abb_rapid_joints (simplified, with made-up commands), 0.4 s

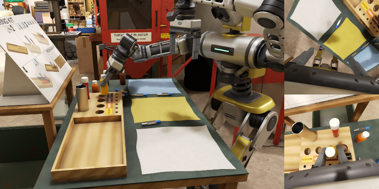R joints 68 46 -54 104 -135 99 -117, 552 -271 121, 54 -21 -82, -36 -93 0, 33. L joints 126 16 -88 95 -54 98 -98, 342 7 275, 0 0 -100, 0 -100 0, 110. Torso joints 305. Base. Camera 937 634 453, -51 -78 -37, -83 55 -1
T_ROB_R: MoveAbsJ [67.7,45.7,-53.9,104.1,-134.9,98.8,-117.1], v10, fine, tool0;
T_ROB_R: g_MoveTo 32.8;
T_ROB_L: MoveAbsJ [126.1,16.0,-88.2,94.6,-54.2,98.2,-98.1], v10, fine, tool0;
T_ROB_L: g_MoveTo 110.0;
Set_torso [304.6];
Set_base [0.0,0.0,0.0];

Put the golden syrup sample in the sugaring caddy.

T_ROB_R: MoveAbsJ [72.3,33.2,-58.3,92.3,-138.2,97.8,-117.5], v200, fine, tool0;
T_ROB_R: g_MoveTo 1.3;
T_ROB_L: MoveAbsJ [126.1,16.1,-88.1,94.6,-54.2,98.1,-98.1], v10, fine, tool0;
Set_base [-0.2,0.0,0.0];
